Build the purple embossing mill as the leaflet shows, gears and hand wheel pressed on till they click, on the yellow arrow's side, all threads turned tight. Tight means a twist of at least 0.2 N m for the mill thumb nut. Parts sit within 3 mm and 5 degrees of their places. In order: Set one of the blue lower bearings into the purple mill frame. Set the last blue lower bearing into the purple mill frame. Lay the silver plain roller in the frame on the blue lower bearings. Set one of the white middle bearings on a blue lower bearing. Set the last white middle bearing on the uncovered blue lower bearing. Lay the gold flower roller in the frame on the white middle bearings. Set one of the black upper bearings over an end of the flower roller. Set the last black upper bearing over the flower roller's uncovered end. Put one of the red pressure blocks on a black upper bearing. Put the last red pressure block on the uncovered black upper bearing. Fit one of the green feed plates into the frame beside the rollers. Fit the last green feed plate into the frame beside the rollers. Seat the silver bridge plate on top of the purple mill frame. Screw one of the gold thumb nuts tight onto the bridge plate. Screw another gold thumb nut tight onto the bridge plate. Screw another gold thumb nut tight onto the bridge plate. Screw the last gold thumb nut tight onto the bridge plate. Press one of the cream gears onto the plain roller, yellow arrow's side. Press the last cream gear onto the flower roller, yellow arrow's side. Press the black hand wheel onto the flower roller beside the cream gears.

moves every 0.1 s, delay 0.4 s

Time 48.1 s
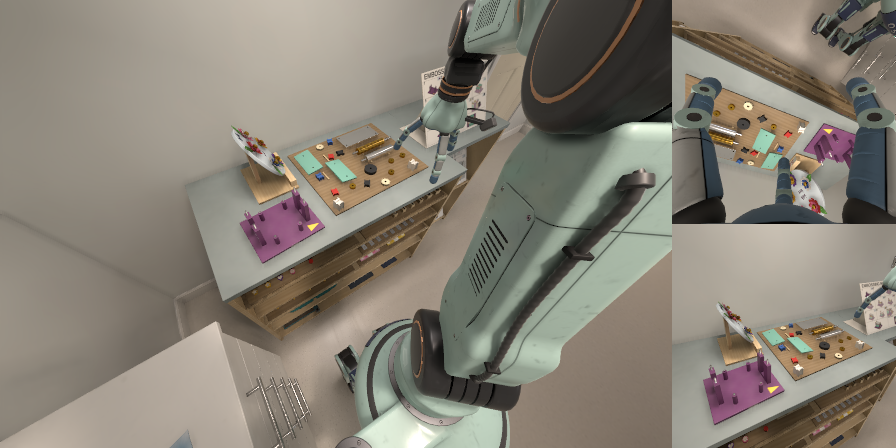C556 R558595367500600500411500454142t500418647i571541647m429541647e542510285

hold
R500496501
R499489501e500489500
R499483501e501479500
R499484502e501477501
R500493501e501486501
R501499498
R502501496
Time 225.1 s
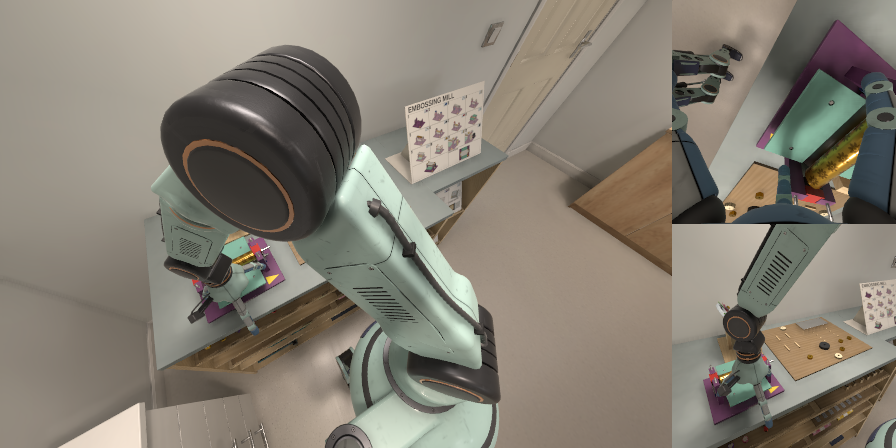C556 R434655298499600502447498585142t500390628i581547641m420547641e489526283

R512475548500482499500
R514488554500479499500
R514497557501478499500
R514500558501478499500
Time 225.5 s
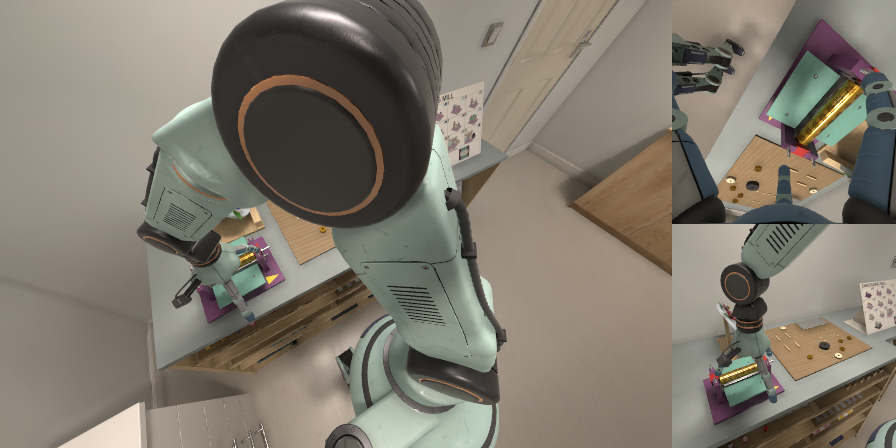C556 R435635303499600502441498581142t500390628i581547641m420547641e501518281

R514501556501478499500
R515501557501478500500
R515501558501478500500
R515501557501478499500
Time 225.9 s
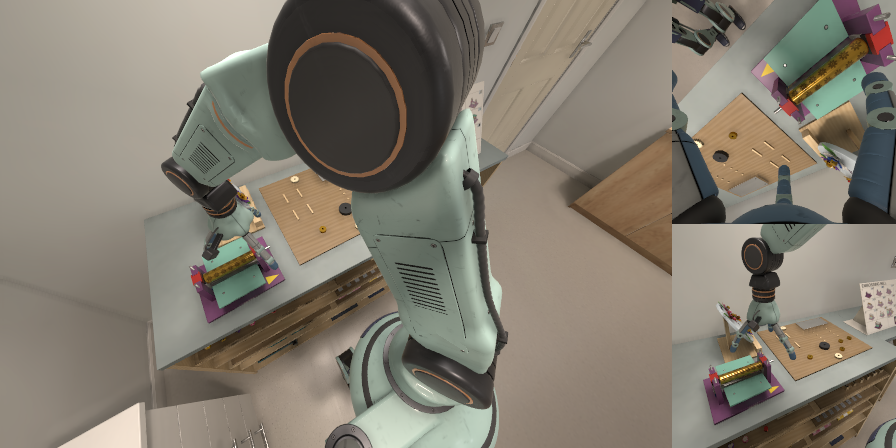C556 R442629325499600501419499559142t500390628i581547641m420547641e505518288

R514500557501478499500
R514500556501478499500
R515502557501478500500
R514505556501478500500
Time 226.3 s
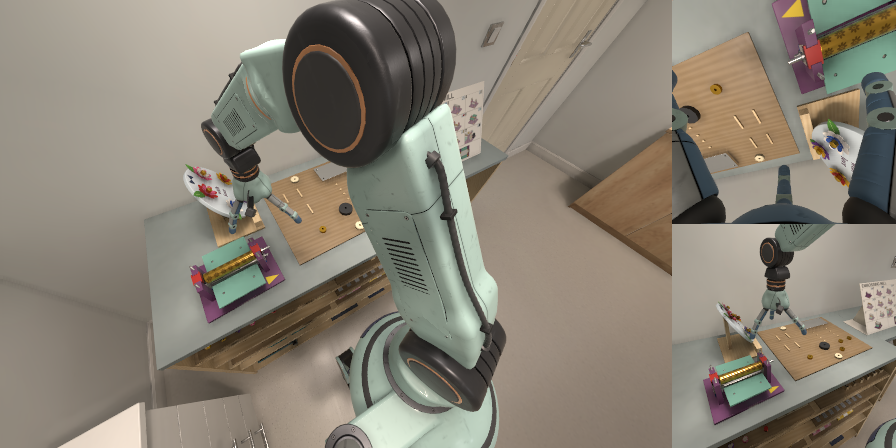C556 R448629350499600500404499529142t500390628i581547641m420547641e505523299

R514509555501479499500
R513518553501480499500
R512527550501481500500
R510534542501484500500
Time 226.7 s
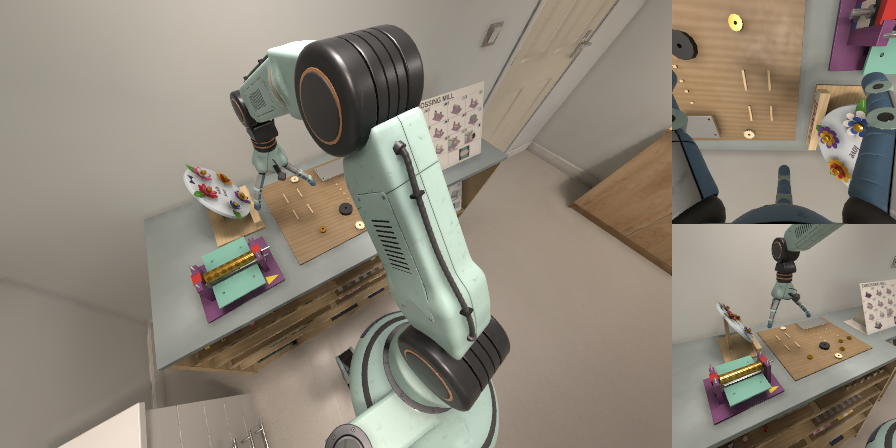C556 R455629376499600500400499495142t500390628i581547641m420547641e504532312

R508536533501487500500
R505531522501491500500
R502522512501495501500
R500511505
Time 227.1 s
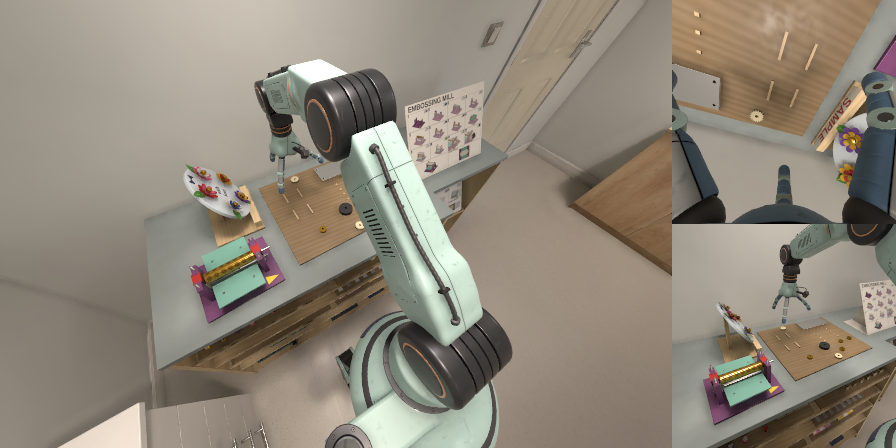C556 R461636399500600499406500465142t500390628i581547641m420547641e503547327

R500503502
R500501500
hold
hold
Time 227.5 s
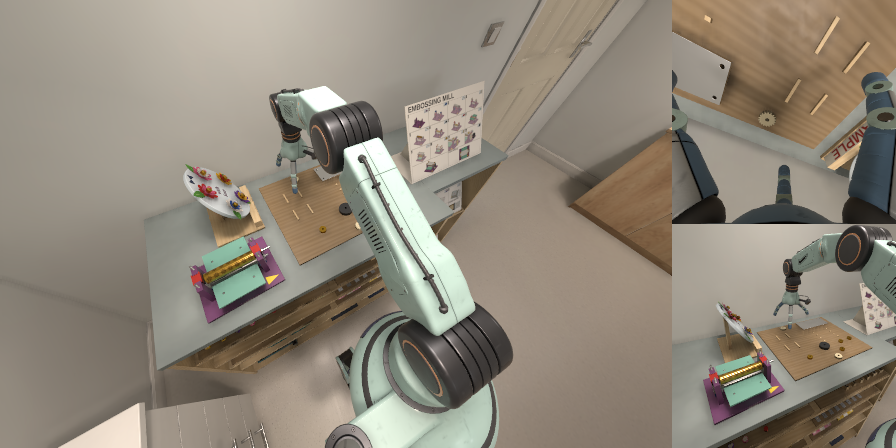C556 R464649409500600499413499451142t500390628i581547641m420547641e503561336

hold
B500499500
B500496500
B501491500
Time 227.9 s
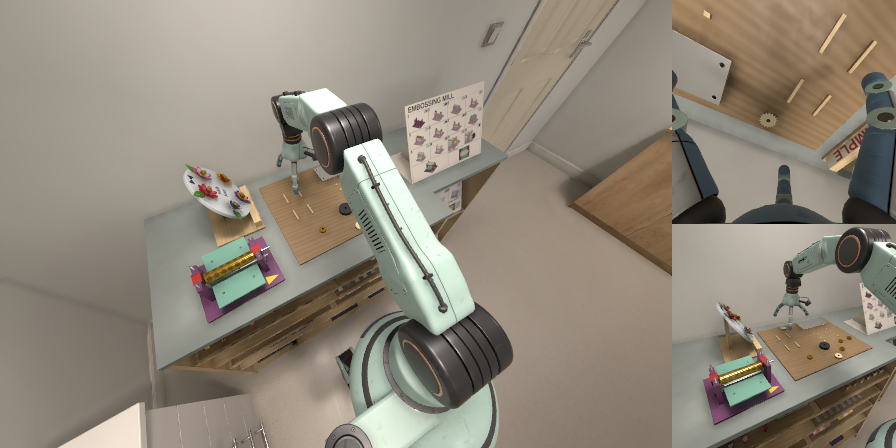C556 R464650410499600500413499451142t500390628i581547641m420547641e503561336

B501485500
B501480501
B502476501
B502473501
B502470500
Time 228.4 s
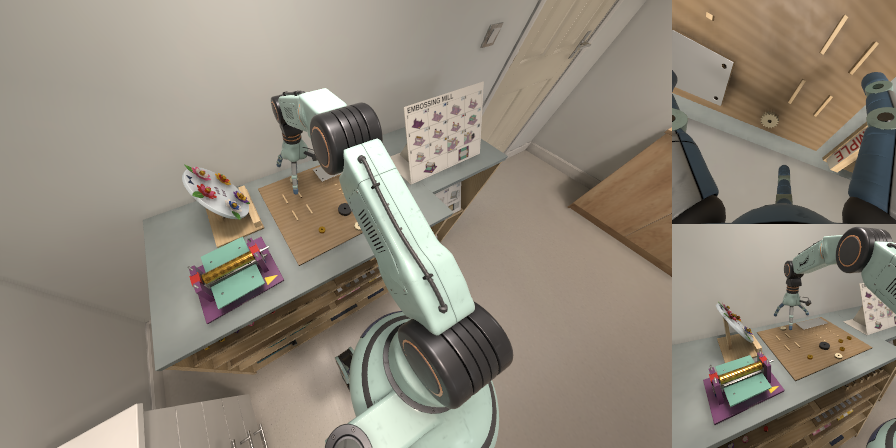C556 R464650410499600500413500451142t500390628i581547641m420547641e503561336

B502468501
B503465501
B503464501
B503463501
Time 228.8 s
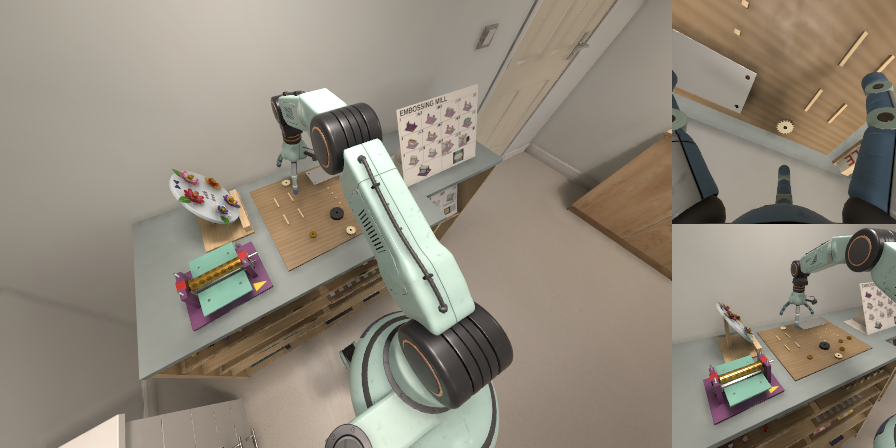C556 R464650410499600500413500451142t500390628i581547641m420547641e503561336

B503464501
B502466501
B502466500
B502468500
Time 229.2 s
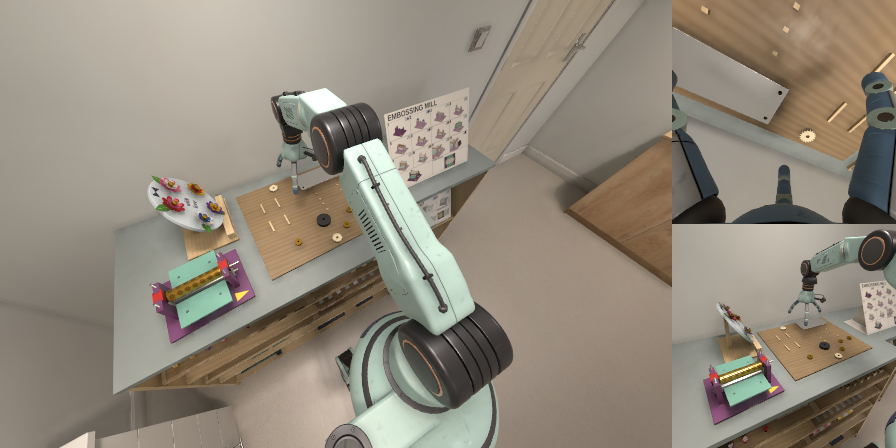C556 R464650410499600500413500451142t500390628i581547641m420547641e503561336

B502472501
B502475501
B502479501
B501484500
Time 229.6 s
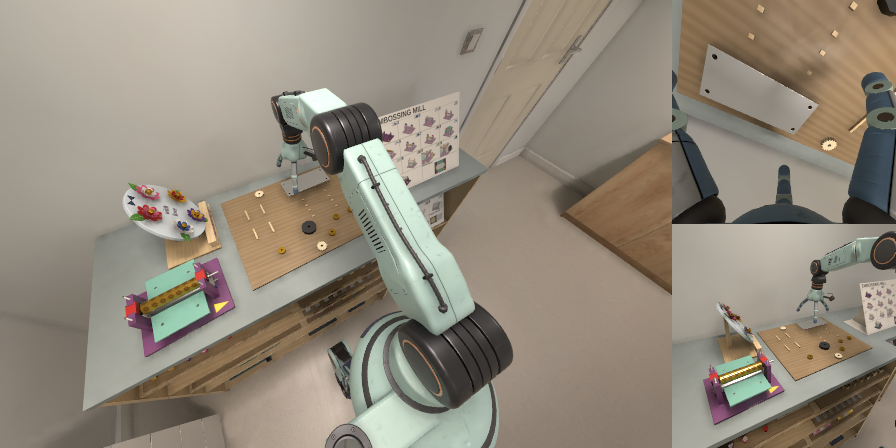C556 R464650410499600500413500451142t500390628i581547641m420547641e503561336

B501489500
B501493500
hold
hold
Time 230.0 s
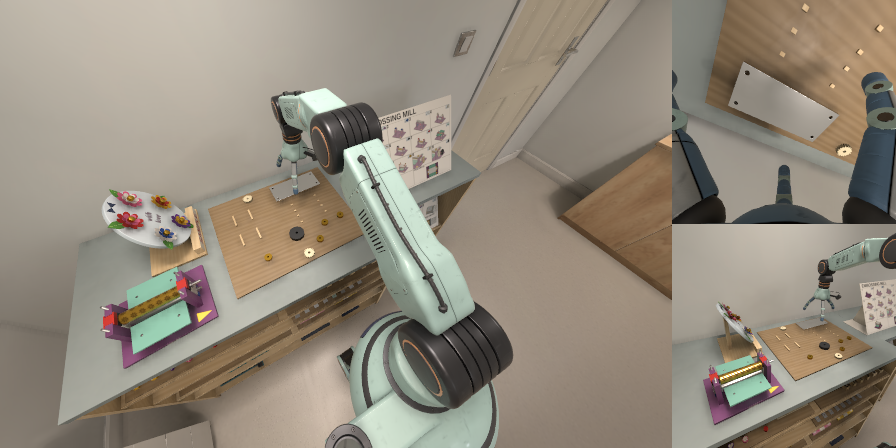C556 R464650410499600500413499451142t500390628i581547641m420547641e503561336

hold
hold
hold
R497505510
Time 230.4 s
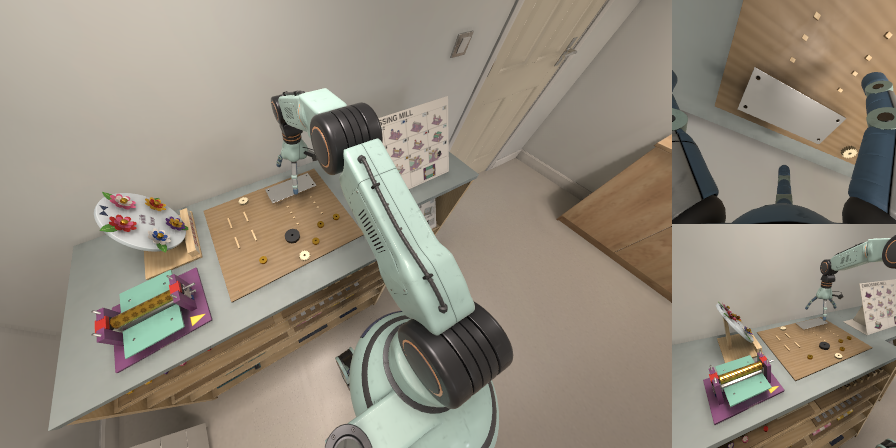C556 R464650410499600500413499451142t500390628i581547641m420547641e503561336

R494511518500500499500
R495518514
R497519506
R499512501
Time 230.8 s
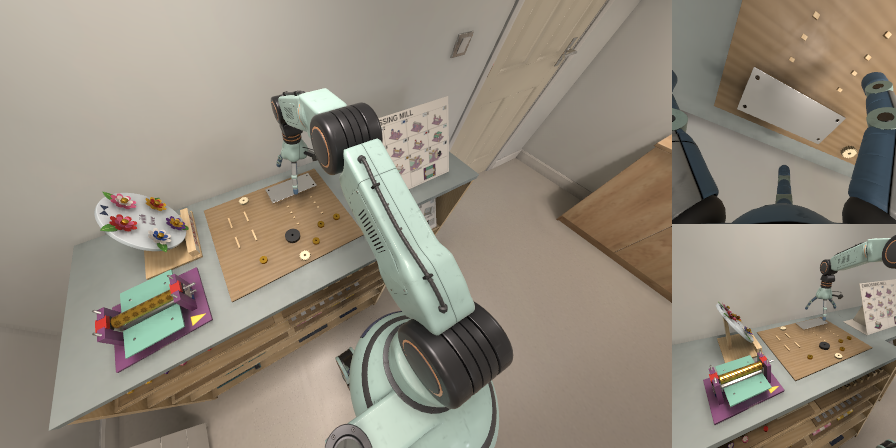C556 R464650410499600500413500451142t500390628i581547641m420547641e503561336

R500504500
hold
hold
Ri494497504m506497504
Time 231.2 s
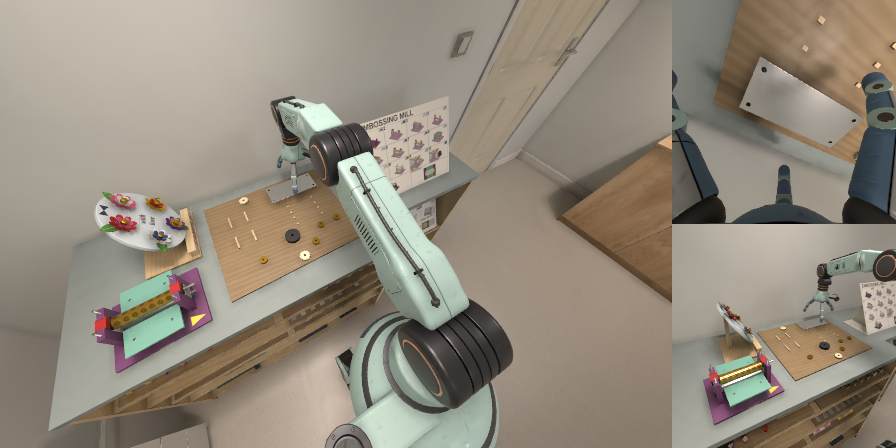C556 R462656415500600500413500451142t500390628i581547641m420547641e501573340

Ri490495505m510494505
Ri491495504
Rm506496502
Ri495497501m506496501
Ri494497501m506497501
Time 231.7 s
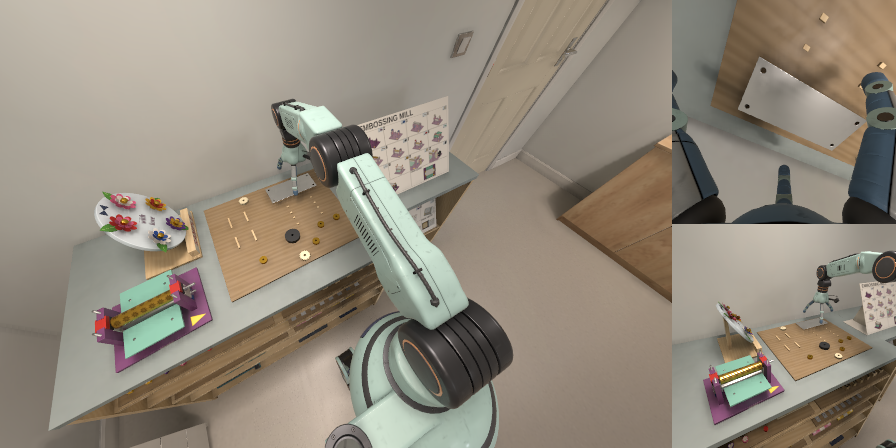C556 R462657415500600500413500451142t500390628i580546641m421546642e501574340

Ri494496501m506497501
Ri494496501m506496501
Ri494496500m506496500
Ri494497500m505497500
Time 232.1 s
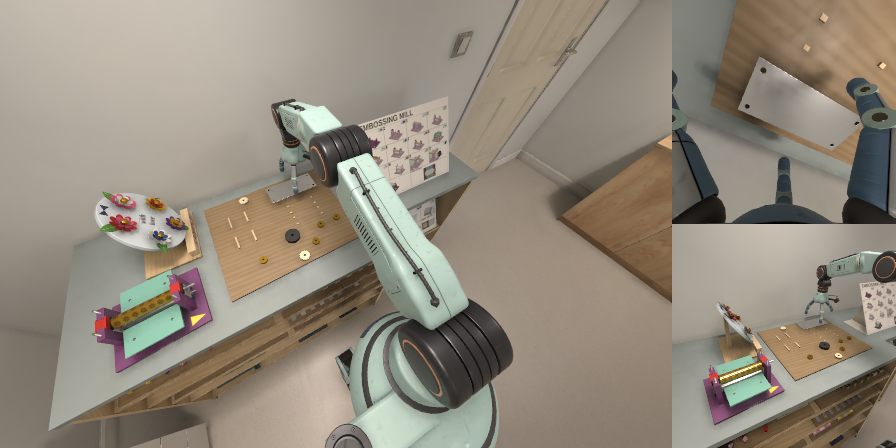C556 R462657415500600500413500451142t500390628i569540646m432539646e501574340

Ri496498500
Ri498499500
R500502500
R497509499500499500500
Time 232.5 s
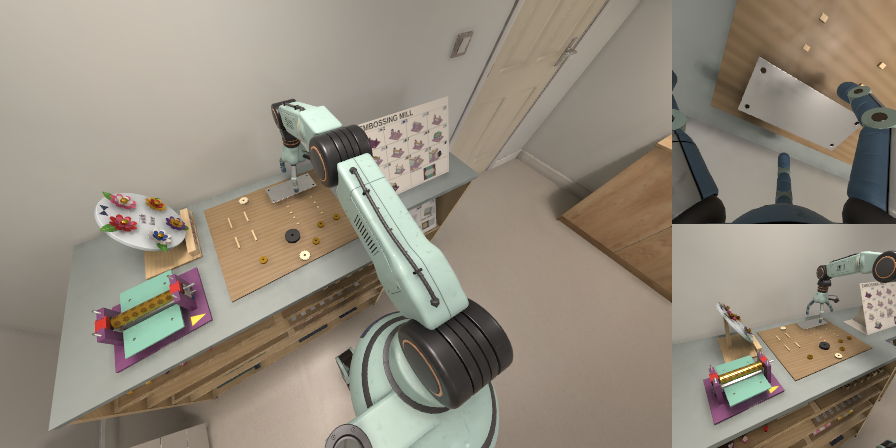C556 R462657415500600500413500451142t500390628i561535647m440535647e501574340

R494516498
R495519499
R498518500
R499516500
R500513500
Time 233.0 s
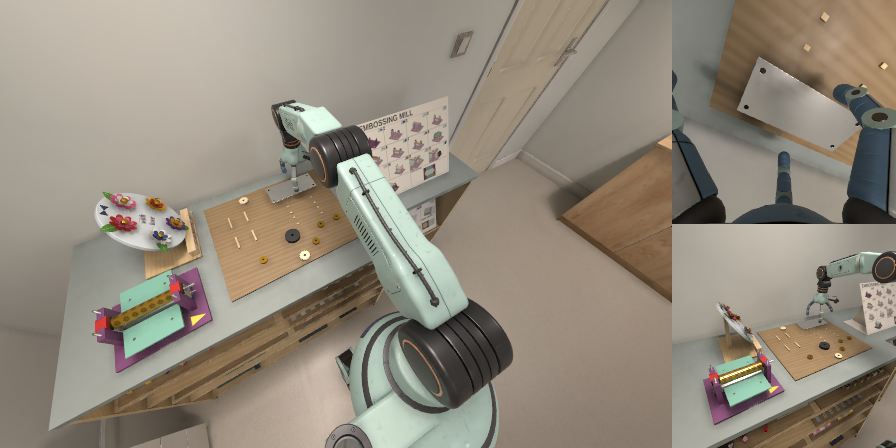C556 R462659415500600500413500451142t500390628i559534647m441534647e500575340

R500507500
hold
hold
R500500500
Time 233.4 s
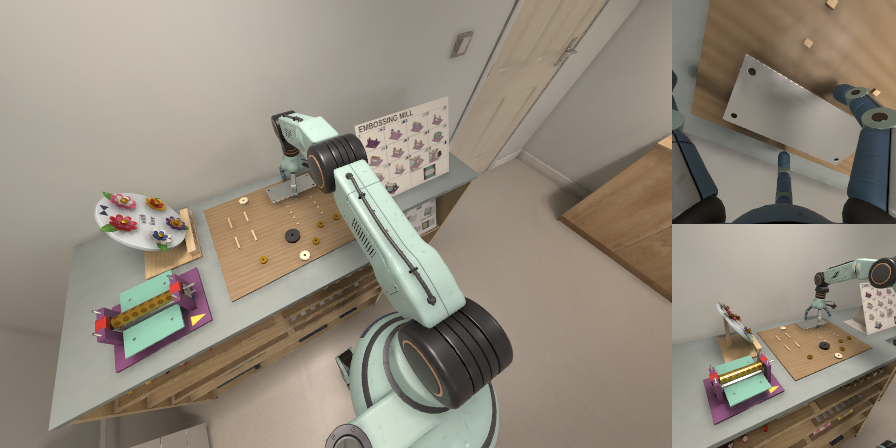C556 R460667415500600500413500450142t500390628i559534647m441534647e499579341

Ri493496500m507496500
Ri489493501m511494501
Ri489494501m511494501
Ri491495500m509495500
Ri492496499
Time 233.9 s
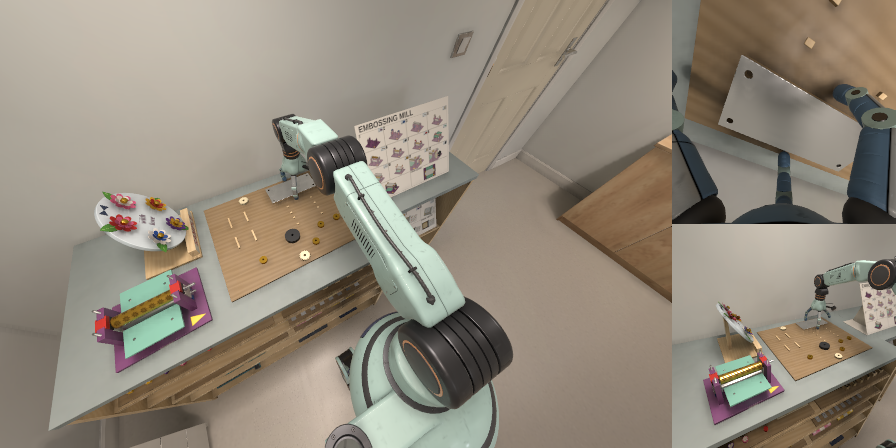C556 R460669415500600500413500450142t500390628i559534647m441534647e499580341

Ri491495499m507496499
Ri489495499m509496499
Ri486496499m511496499
Ri483496499m514497499
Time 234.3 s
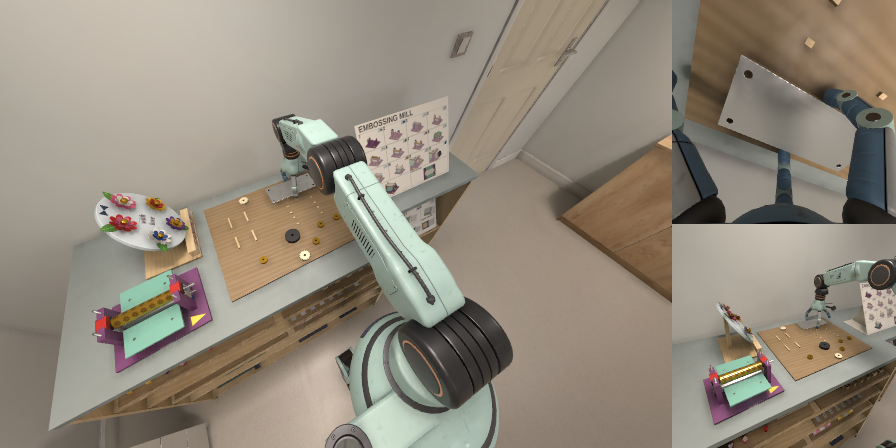C556 R460669415500600500413500450133t500390628i549528647m451528648e499580341

Ri482498499m517498499
Ri481500499m519499499
hold
hold
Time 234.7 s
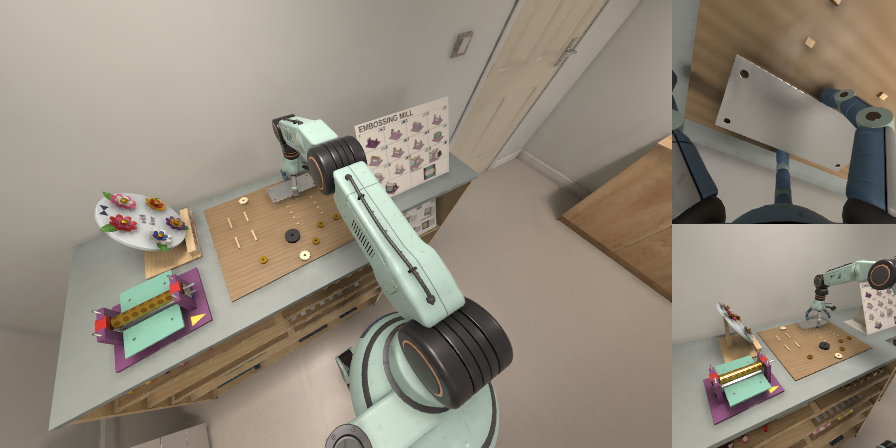C556 R460669415500600500413500450130t500390628i548525647m451525647e499580341

R500494500
R500488500
R500481500
R500477500
R500478499
R500483500
R500491500499500500500
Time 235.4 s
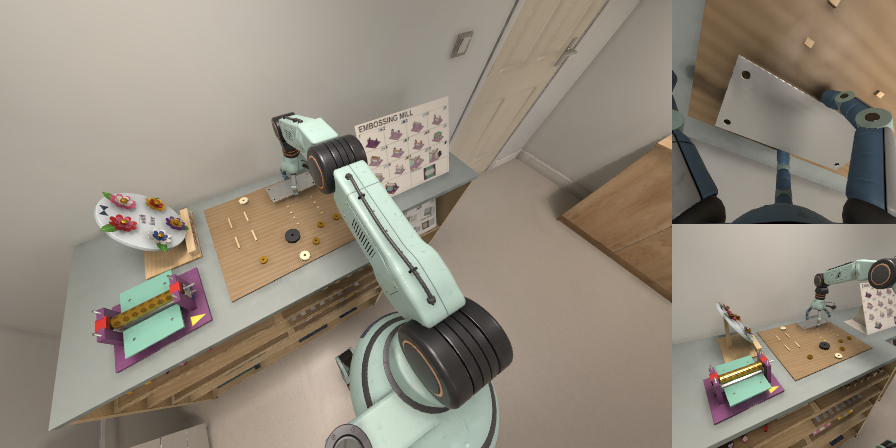C556 R461667415500600500413500450130t500390628i547527647m452527647e499579341

hold
R500499500
hold
R500498498
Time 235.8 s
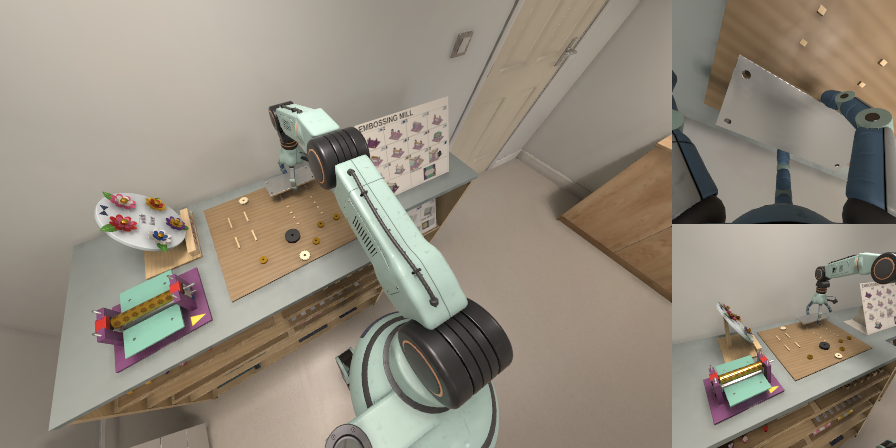C556 R460658415500600500413501450131t500390628i547527647m452527647e500575340

R495493492
R489487483
R482481472
R476478463
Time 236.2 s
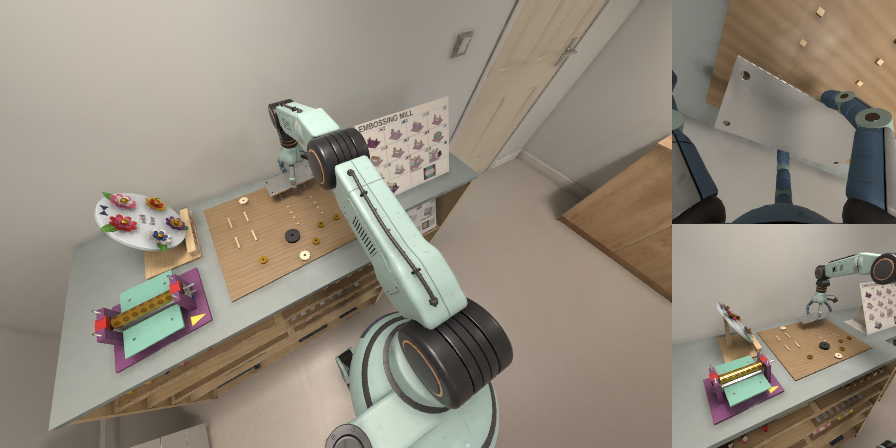C556 R460657415501600500413500450131t500390628i547527647m452527647e500575340

R473475459499499501500
R471474457
R471474456
R471475456
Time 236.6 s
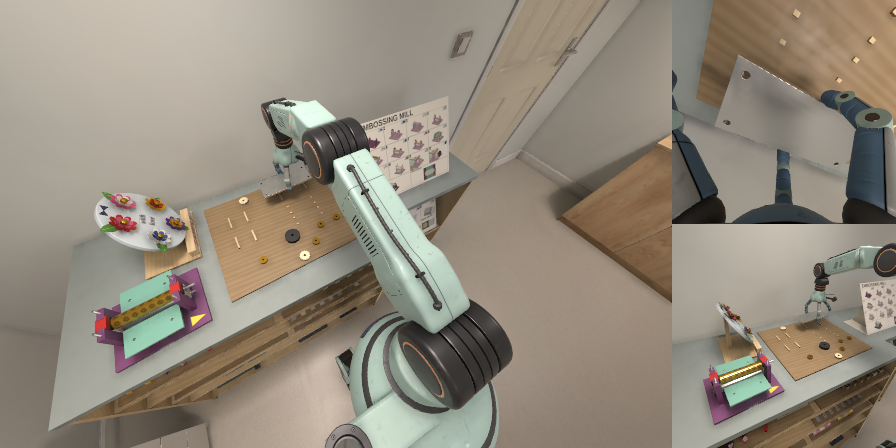C556 R456653407501600500413500450131t500390628i547527647m452527647e498566335

R471474456
R471474456499499500500
R471476456
R471479456
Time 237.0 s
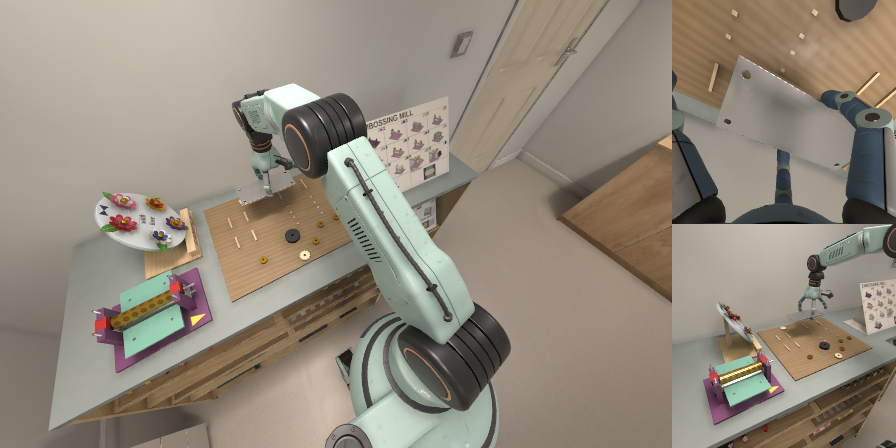C556 R443642389500600500414500450131t500390628i547527647m452527647e494551324

R470482454
R469485454499499501500
R469490453
R469494453
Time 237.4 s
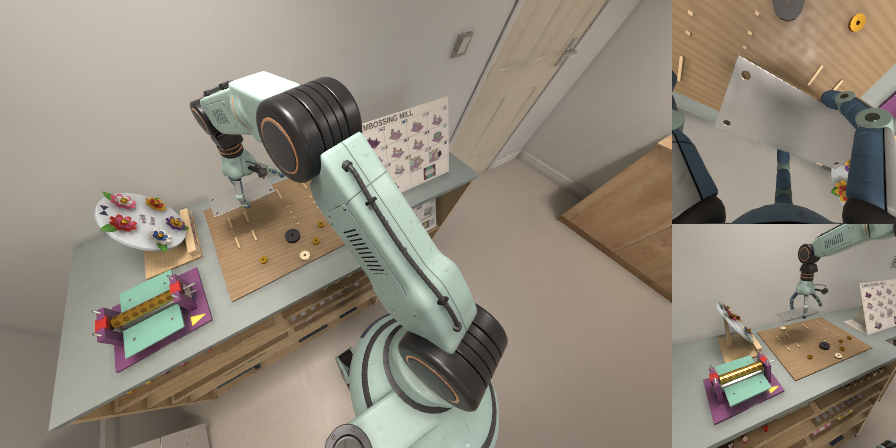C556 R430632370500600500414500449131t500390628i547527647m452527647e490542313

R468499452
R468503452499499500500
R469505453
R468506452
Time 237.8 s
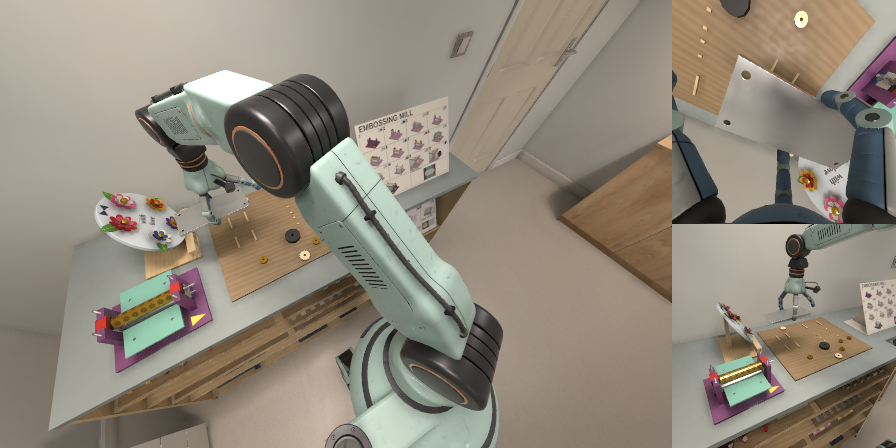C556 R416626350500600500414500448131t500390628i547527647m452527647e486538303

R468507452
R468507452499499501500
R469507453
R470507454
